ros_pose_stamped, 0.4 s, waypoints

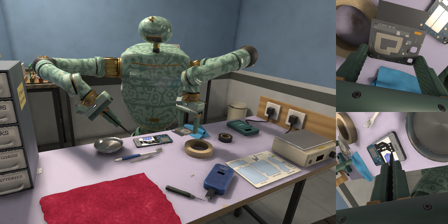R 525 -155 97, 1 71 -70, 0 -70 -71, 5. L 511 131 74, 1 -1 -100, -79 -62 0, 70. Base. Camera 1277 -29 419, -94 9 -34, 8 100 5
right_pose: {position: {x: 0.5250, y: -0.1545, z: 0.0971}, orientation: {x: -0.922, y: 0.001, z: -0.004, w: 0.387}}
right_gripper: {position: 0.0052}
left_pose: {position: {x: 0.5109, y: 0.1314, z: 0.0735}, orientation: {x: 0.899, y: -0.437, z: 0.008, w: 0.004}}
left_gripper: {position: 0.0702}
base: {forward: 0.0000, left: 0.0000, turn_left: 0.000}

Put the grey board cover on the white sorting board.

right_pose: {position: {x: 0.5251, y: -0.1543, z: 0.0976}, orientation: {x: -0.922, y: 0.001, z: -0.004, w: 0.386}}
right_gripper: {position: 0.0001}
left_pose: {position: {x: 0.5663, y: 0.2180, z: 0.0739}, orientation: {x: 0.974, y: -0.227, z: 0.009, w: 0.001}}
left_gripper: {position: 0.0687}
base: {forward: 0.0000, left: -0.0001, turn_left: 0.000}
